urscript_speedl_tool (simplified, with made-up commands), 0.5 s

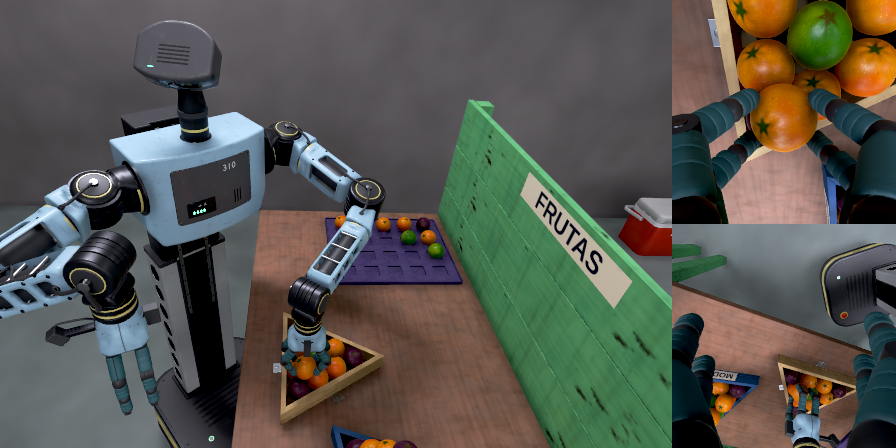R -277 605 411, 0 100 0, -44 0 90, 112, tips 19 -66 131, 19 66 131, -19 66 131, -19 -66 131. L -5 834 596, 0 100 0, 100 0 6, 33, tips 19 25 131, 19 -25 131, -19 -26 131, -19 26 131. Base. Camera 928, 5 58 81, 100 -8 0

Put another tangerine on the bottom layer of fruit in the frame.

right: speedl(in_tool([0.000, 0.000, 0.000, 0.00, 0.00, 0.00]), a=5)
right: rq_move(0)
right: set_thumb([0.000, 0.000, 0.000])
right: set_index([0.000, 0.000, 0.000])
right: set_middle([0.000, 0.000, 0.000])
right: set_ring([0.000, 0.000, 0.000])
left: speedl(in_tool([0.001, 0.001, -0.001, 0.00, 0.00, 0.00]), a=5)
left: rq_move(158)
left: set_thumb([0.000, 0.019, 0.002])
left: set_index([0.000, -0.026, 0.004])
left: set_middle([0.000, -0.029, 0.004])
left: set_ring([0.000, 0.027, 0.004])
set_base([0.000, 0.000, 0.000])
